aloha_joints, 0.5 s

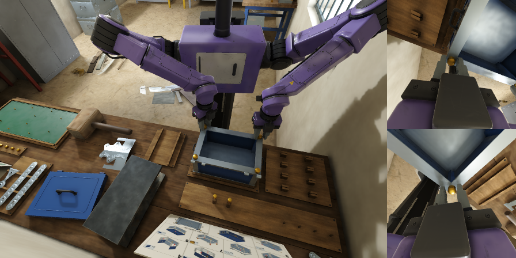R joints 133 24 58 135 -49 -66 68, 296 -53 137, 0 0 -100, 68 -73 0, 27. L joints 153 38 28 140 -48 -60 84, 337 183 136, 0 0 -100, 5 -100 0, 27. Torso joints 718. Base. Camera 815 -25 765, -62 -10 -78, -10 99 -4
[2.673, 0.667, 0.481, 2.435, -0.833, -1.049, 1.469, 0.29, 2.319, 0.411, 1.006, 2.355, -0.853, -1.151, 1.184, 0.29, 0.718, 0.000, 0.000, 0.000]

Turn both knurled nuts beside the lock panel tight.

[2.601, 0.762, 0.549, 2.434, -0.879, -1.154, 1.074, 0.00, 2.417, 0.350, 0.938, 2.356, -0.801, -1.041, 1.569, 0.00, 0.719, 0.000, 0.000, 0.000]
